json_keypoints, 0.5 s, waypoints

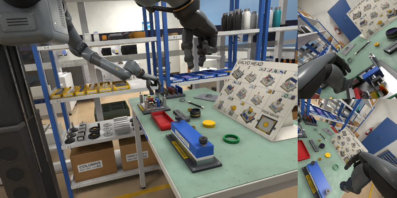R 537 -299 321, -1 0 -100, 90 43 -1, 23, tips 17 19 124, 26 73 125, 6 44 75, -13 40 67. L 544 323 96, 17 2 -98, -98 -8 -17, 20, tips 16 -29 123, 25 -65 125, 6 -66 125, -13 -40 63. Base. Camera 302 -794 377, 17 95 -28, 98 -20 -8
{"right": {"points": [538.3, -298.3, 441.0, 517.7, -308.1, 321.2, 556.3, -289.7, 320.7], "thumb": [16.6, 19.0, 123.8], "index": [25.9, 73.1, 125.0], "middle": [5.6, 43.6, 75.0], "ring": [-13.1, 40.3, 66.7]}, "left": {"points": [523.4, 320.6, 213.7, 524.3, 321.5, 92.0, 564.1, 324.9, 99.1], "thumb": [15.8, -28.6, 122.8], "index": [25.2, -65.4, 124.5], "middle": [5.6, -65.7, 124.9], "ring": [-13.2, -40.5, 62.5]}, "base": [0.0, 0.0, 0.000]}

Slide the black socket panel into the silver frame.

{"right": {"points": [538.0, -298.5, 441.0, 517.5, -308.2, 321.3, 556.0, -289.9, 320.8], "thumb": [16.6, 18.9, 123.7], "index": [26.1, 72.9, 125.0], "middle": [5.6, 43.3, 74.3], "ring": [-13.2, 40.3, 66.8]}, "left": {"points": [523.6, 318.5, 231.9, 526.8, 319.7, 110.6, 561.7, 322.7, 116.8], "thumb": [16.5, -32.3, 123.3], "index": [25.2, -61.1, 124.6], "middle": [5.6, -61.3, 124.9], "ring": [-13.3, -40.3, 65.7]}}
